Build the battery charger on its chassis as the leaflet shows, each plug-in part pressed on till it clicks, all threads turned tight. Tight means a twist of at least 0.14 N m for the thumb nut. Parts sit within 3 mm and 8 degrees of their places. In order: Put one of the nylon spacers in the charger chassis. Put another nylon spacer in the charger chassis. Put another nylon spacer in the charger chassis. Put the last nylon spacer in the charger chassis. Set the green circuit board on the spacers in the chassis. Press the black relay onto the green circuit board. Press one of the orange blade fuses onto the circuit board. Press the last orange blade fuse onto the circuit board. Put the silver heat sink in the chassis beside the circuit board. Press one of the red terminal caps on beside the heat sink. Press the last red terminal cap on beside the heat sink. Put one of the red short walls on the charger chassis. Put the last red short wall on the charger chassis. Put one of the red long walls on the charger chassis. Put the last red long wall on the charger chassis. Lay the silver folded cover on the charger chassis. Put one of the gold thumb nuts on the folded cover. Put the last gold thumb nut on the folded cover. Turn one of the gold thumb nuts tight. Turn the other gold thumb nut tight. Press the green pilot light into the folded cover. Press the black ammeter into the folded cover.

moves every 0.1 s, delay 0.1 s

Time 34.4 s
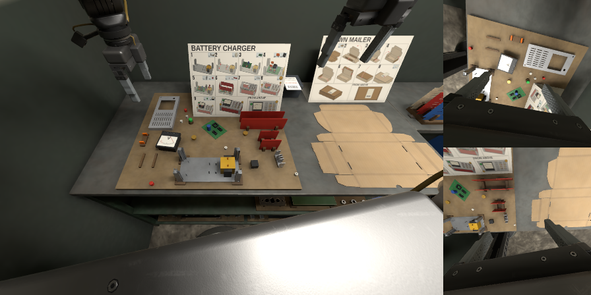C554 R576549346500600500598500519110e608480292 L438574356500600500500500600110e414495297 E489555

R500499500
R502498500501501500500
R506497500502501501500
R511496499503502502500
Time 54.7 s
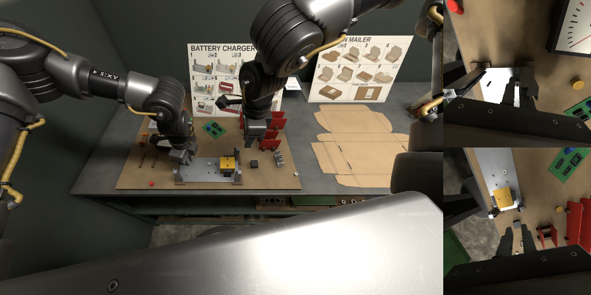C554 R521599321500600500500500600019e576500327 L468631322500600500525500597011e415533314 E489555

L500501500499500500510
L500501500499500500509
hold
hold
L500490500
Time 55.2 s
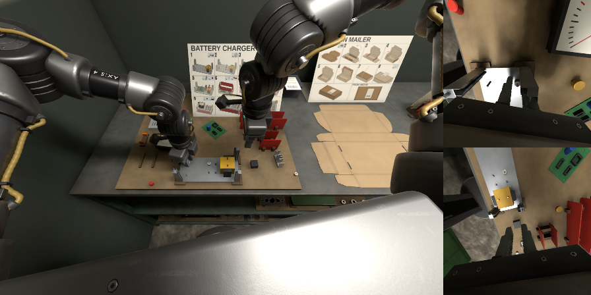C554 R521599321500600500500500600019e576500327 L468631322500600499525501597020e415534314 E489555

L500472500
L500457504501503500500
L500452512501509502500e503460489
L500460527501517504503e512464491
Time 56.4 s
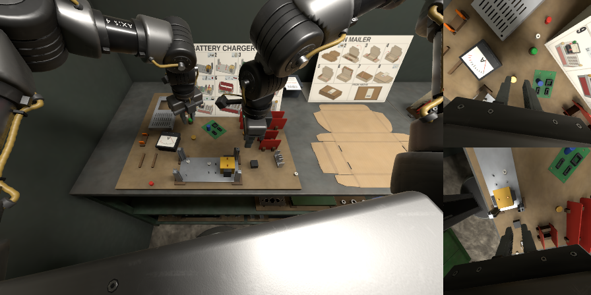C554 R521598321500600500500500600019e576500327 L466610366491599513585500553026e434519313 E489555

L481509552e521532510
L482520544501501500500e522543511
L486533531e519550510
L491536518
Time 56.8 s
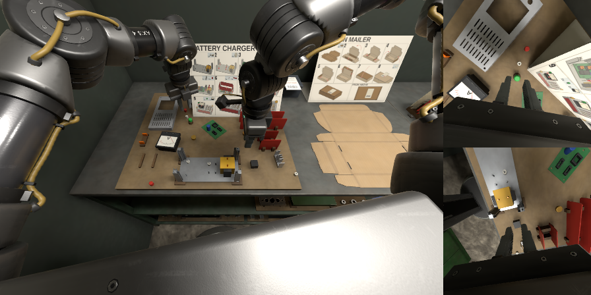C554 R521599321500600500500500600019e576500327 L460615382492599514587500550026e443535316 E489555

L495529508
L498517503
hold
hold
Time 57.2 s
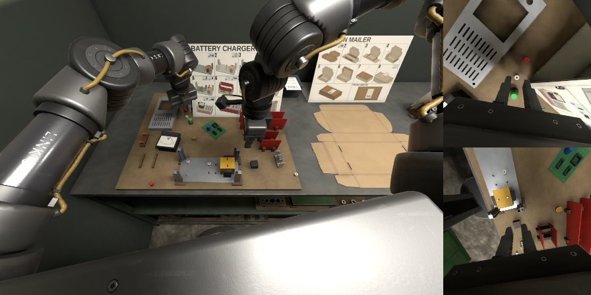C554 R521599321500600500500500600019e576500327 L458625386492599515587500550026e445543317 E489555

hold
L499510501
L499519502
L499521501
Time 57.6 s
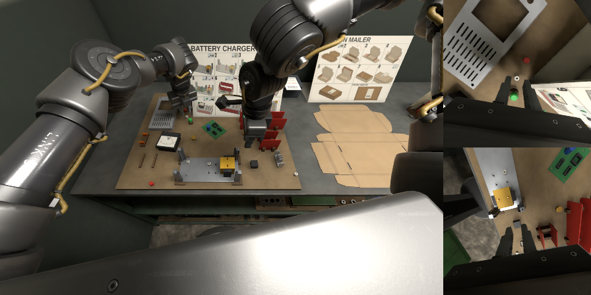C554 R521599321500600500500500600019e576500327 L458628386491599515587500550026e446545318 E489555

L500515501
hold
L501502499500500500475
hold
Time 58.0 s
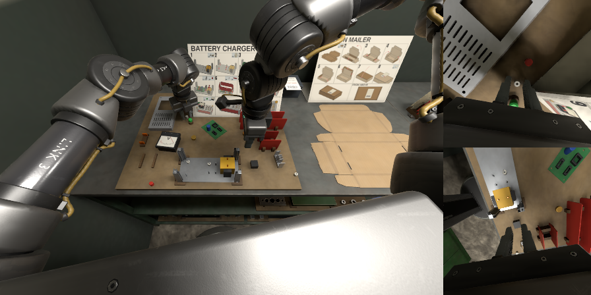C554 R521599321500600500500500600019e576500327 L458633386491599515587500550026e447549317 E489555

L500500500
hold
L500497500
L500480500
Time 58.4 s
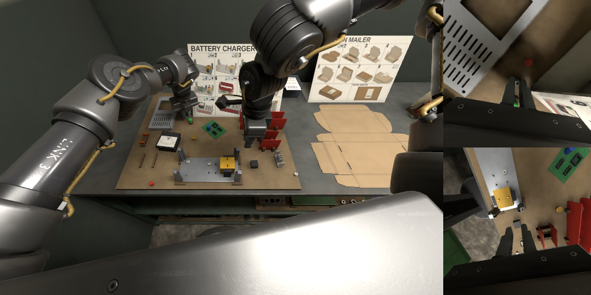C554 R521599321500600500500500600019e576500327 L458633387491599515587500550010e447548318 E489555

L500461499
L500448495500497500500
L501447486500494500500
L503459470499486500500
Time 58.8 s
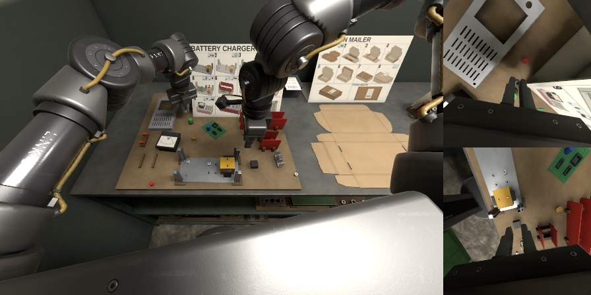C554 R521599321500600500500500600019e576500327 L458617385491598515585500552010e443535316 E489555

L506475454499478500500e467463492
L506489444499473500500e469465490
L506496440499472500500e476468489
L507500438499471500500e484473490
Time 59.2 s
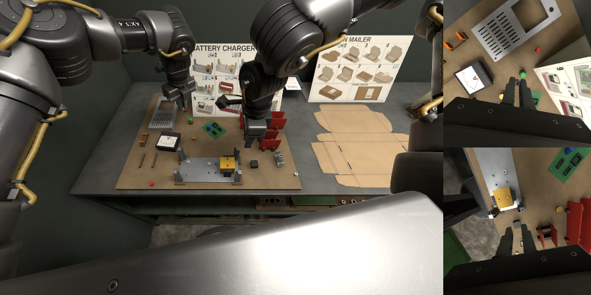C554 R521598321500600500500500600019e576500327 L460608367487598512566499575010e431520313 E489555

L508501438499470500500e490476490
L508501438499470500500e491481491
L508501438499470499500e492488494
L508501439498471499500e496488494
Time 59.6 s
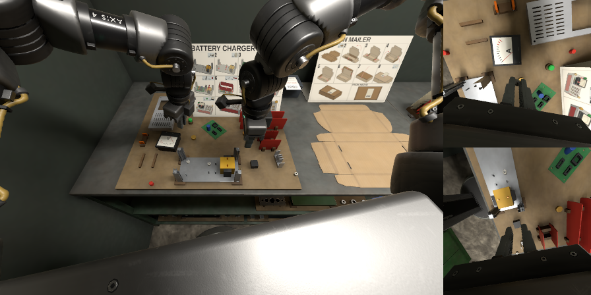C554 R521599321500600500500500600019e576500327 L464608340483598506526498597010e427512309 E489555

L508502439498471500500e498490495
L508504439498471500500e499497498
L508510441499472500500
L506524455499478500500
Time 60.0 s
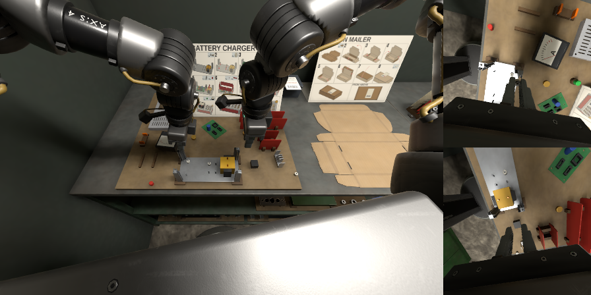C554 R521598321500600500500500600019e576500327 L467609316483599499487499599010e426510308 E489555

L504538470499486500500
L502536485499493500500
L501525495
L500511499
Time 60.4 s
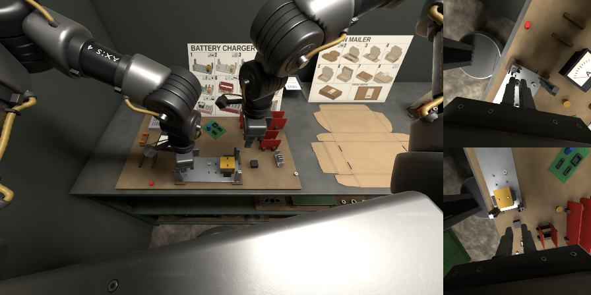C554 R521598321500600500500500600019e576500327 L468622308483598496474500597010e428521313 E489555

L500503499
L500500499
hold
hold
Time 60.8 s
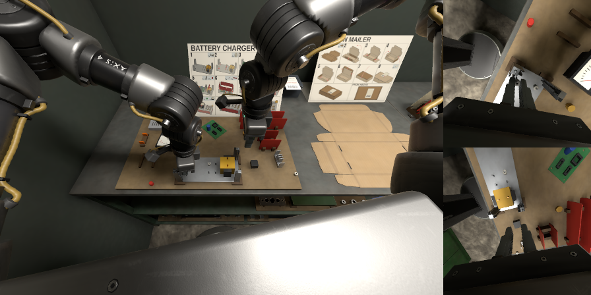C554 R521598321500600500500500600019e576500327 L468622308483598496474499597010e428522313 E489555

hold
hold
hold
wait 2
L500504500499500500500
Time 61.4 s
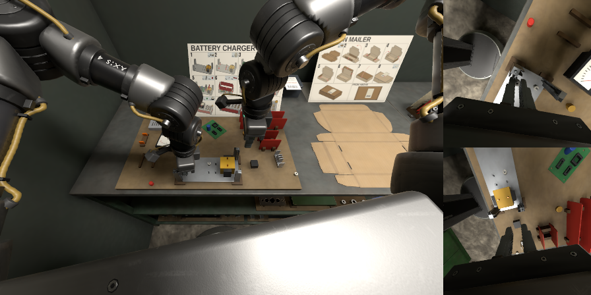C554 R521598321500600500500500600019e576500327 L468622308483598496474500597010e428522313 E489555

L500508499
L500509499
L500508500
L500508500
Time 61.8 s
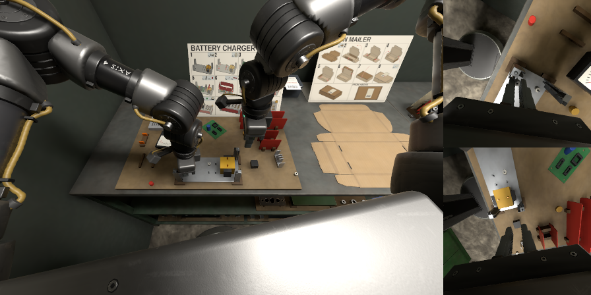C554 R521598321500600500500500600019e576500327 L468626308483598495474500597010e429524314 E489555

L499508499
L500509499
L500509500
L500508500
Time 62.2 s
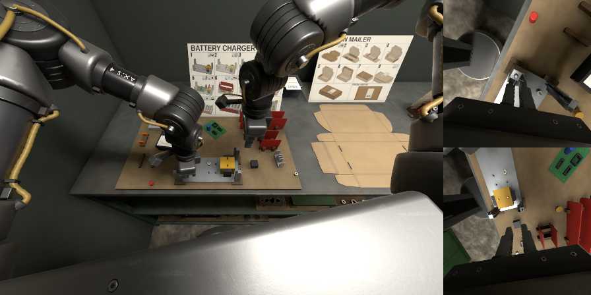C554 R521598321500600500500500600019e576500327 L468630308483598495474500597010e429527315 E489555

L500506500
hold
hold
L500501500500500500510
L500501500500500500509
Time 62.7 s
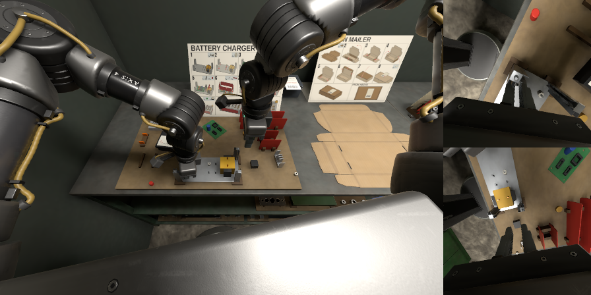C554 R521598321500600500500500600019e576500327 L468631308483598495474500597010e429529315 E489555

hold
hold
R502501499500498500500 L500497500e500494499
R513506497500487503500 L500482500e498482495
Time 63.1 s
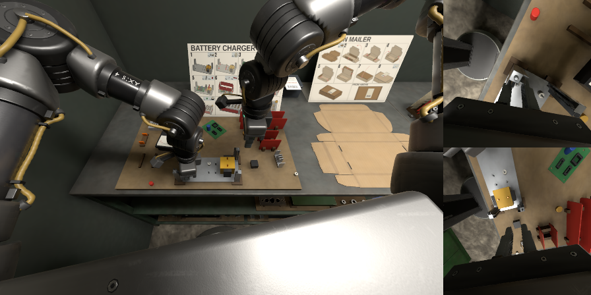C554 R521599321500600500500500600019e576500327 L468631308483598495474500597019e430528315 E489555

R526513495499475506503 L500465500e494470491
R537518492498466508500 L498453503500500499500e487463486
R540519490497463508503 L494452509e481463484
R541520490496461507500 L484460520501500497500e472469483
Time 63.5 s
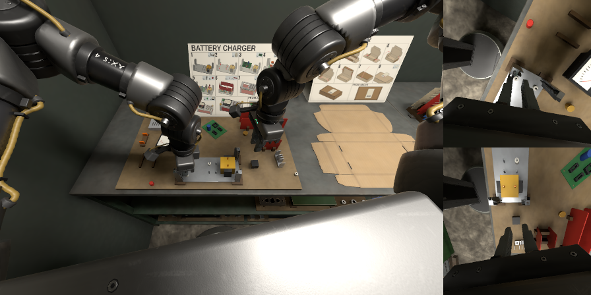C554 R534605319491599496459500591023e595509327 L467614310484599496474500597019e424515310 E489555

R539519490496461507500 L475471530501500496500e466481485
R540519490494461506500 L469480538501500495500e463492488
R541519490494461505500 L468486540501500495500e465497489
R543520489493461504503 L468488542502500495500e468498489
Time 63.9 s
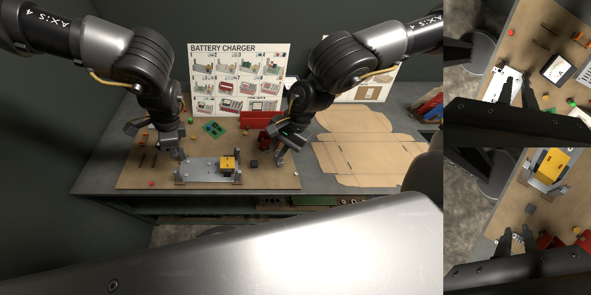C554 R550613314488598482418500557023e616521321 L456605323491600497474501597019e411510305 E489555

R543520489492461504500 L468488541502500495500e473499490
R541519490492463502500 L469488539502500495500e478499491
R537519492493467501500 L472490535502500495500
R525518494496478500500 L478493527502500496500
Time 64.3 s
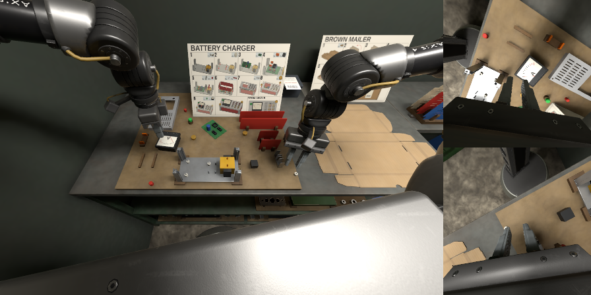C554 R565620311495595469401500515026e622528319 L445600338497600499474500597019e401509301 E489555

R511515497498490500500 L486495518
R503509499 L494498508
R501503500500499500500 L499499502
L501500499500500500500
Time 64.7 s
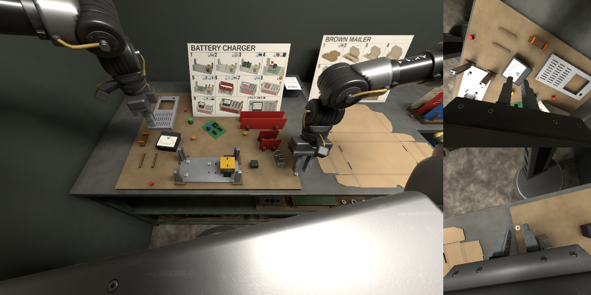C554 R570625310500594466400500500026e622530319 L440599344500600500474500597019e400510301 E489555

hold
L500500500
hold
R500502500
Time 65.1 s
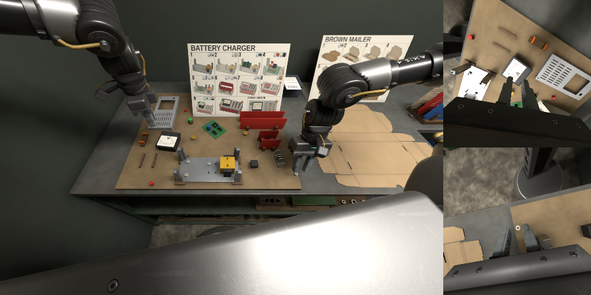C554 R570625310500594466400500500026e622530319 L440599344500600500474500597019e400510301 E489555

R499509500
R499517499e499518505
R499518499e500520505
R500514500
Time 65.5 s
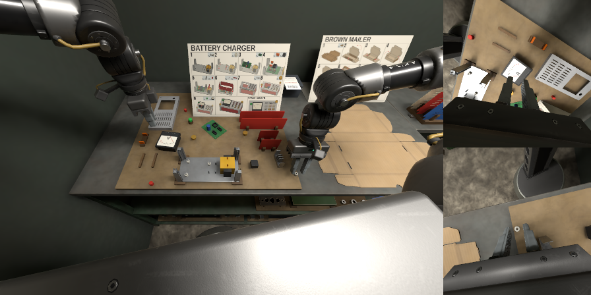C554 R570630309500594465400500500026e622536321 L440599344500600500474500597019e400510301 E489555

R500507501
R500503499500500500474
hold
hold
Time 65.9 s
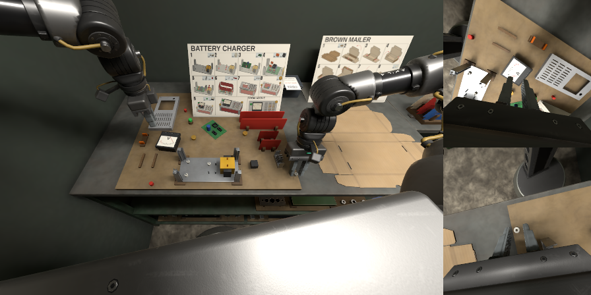C554 R570632310500594465400500500019e622538322 L440599344500600500474500597019e400510301 E489555

hold
hold
hold
R500496500
R500479500
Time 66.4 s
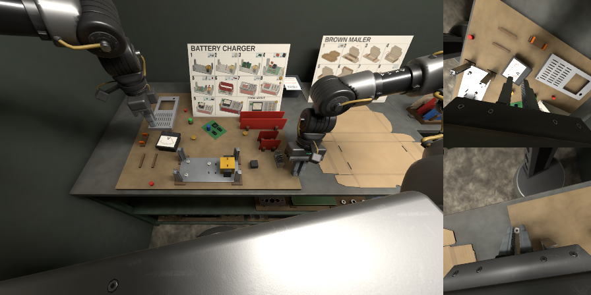C554 R570632310500594465400500500011e622537321 L440599344500600500474500597019e400510301 E489555

R498460500
R494447500
R486446499e494463493
R469460500e476468507
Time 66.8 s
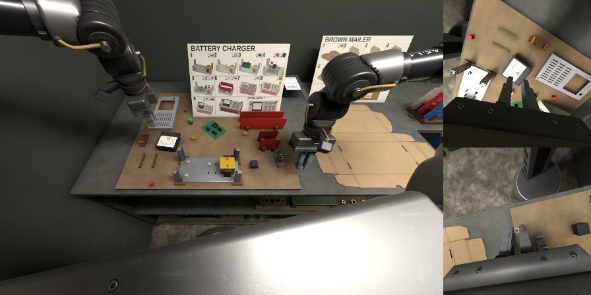C554 R567614310500594466400500500011e623526318 L440599344500600500474500597019e400510301 E489555

R451476501e459476521
R440490501e447486530
R438497501e444492529
R438500501e443497527
